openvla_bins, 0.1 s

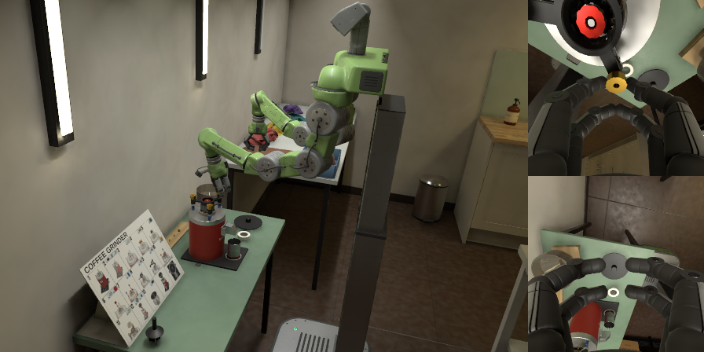R -37 -128 2200, -6 91 40, 100 8 -2, 20, tips 19 -18 131, 18 18 130, -18 18 130, -18 -18 130. L -171 67 1870, 19 85 49, -39 -39 83, 19, tips 18 17 147, 18 -18 147, -18 -6 143, -18 6 143. Base. Camera 1811, 7 -92 -40

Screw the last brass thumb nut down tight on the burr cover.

128 128 128 128 128 128 41 128 128 128 128 128 128 128 128 128 128 128 128 128 129 126 125 167 145 8 128 128 128 128 128 128 128 128 128 128 128 128 128 128 128
